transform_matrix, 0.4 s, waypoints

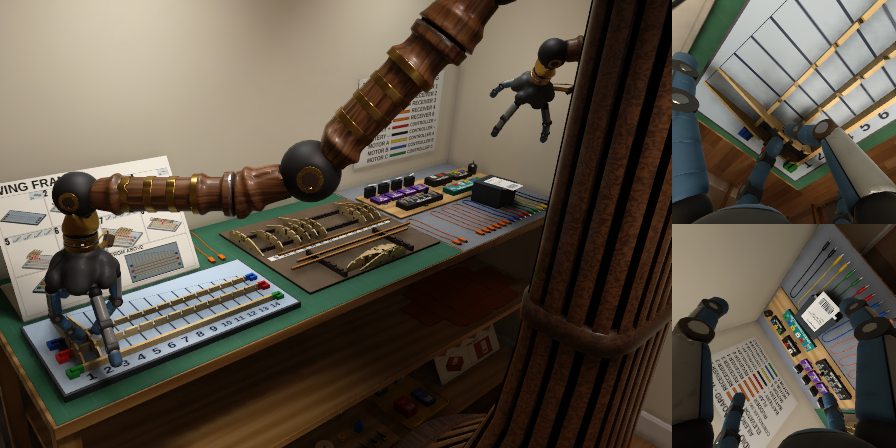R 485 -591 1093, 49 -41 -77, 12 90 -41, 195, tips 0 -110 179, 109 0 179, 0 109 179, -109 0 179. L 529 787 818, 3 4 -100, -2 -100 -5, 11, tips 0 15 178, 138 0 164, 0 -16 179, -142 0 161. Base. Camera -478 1077 1483, 67 -62 -40, -66 -75 5
right matrix: -0.863 0.115 0.493 0.485 -0.116 0.903 -0.414 -0.591 -0.492 -0.414 -0.765 1.093; gripper: 0.195; thumb: 0.000 -0.110 0.179; index: 0.109 0.000 0.179; middle: 0.000 0.109 0.179; ring: -0.109 0.000 0.179
left matrix: 1.000 -0.015 0.025 0.529 -0.016 -0.999 0.045 0.787 0.024 -0.045 -0.999 0.818; gripper: 0.011; thumb: 0.000 0.015 0.178; index: 0.138 0.000 0.164; middle: 0.000 -0.016 0.179; ring: -0.142 0.000 0.161
base: 0.000 0.000 0.000

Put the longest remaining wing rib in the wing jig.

right matrix: -0.863 0.115 0.493 0.485 -0.115 0.903 -0.413 -0.591 -0.493 -0.413 -0.766 1.093
left matrix: 1.000 -0.015 0.024 0.531 -0.016 -0.999 0.044 0.781 0.024 -0.045 -0.999 0.842; index: 0.145 0.000 0.157; middle: 0.000 -0.016 0.178; ring: -0.146 0.000 0.158
